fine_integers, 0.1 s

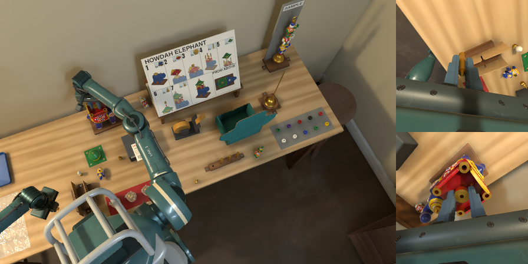R 640 -265 930, -4 3 -100, 69 72 -1, 24. L 384 122 919, 0 0 -100, 51 -86 0, 12. Base. Camera -157 -132 2325, 27 -26 -93, -67 -75 2
63953,-26509,92955,-11537,-28726,-191,2374,38388,12225,91873,30255,8307,15,1231,0,0,0

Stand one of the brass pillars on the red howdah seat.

63950,-26518,92955,-17024,-25821,-70,1650,38398,12230,91887,30254,8307,14,604,3,4,1
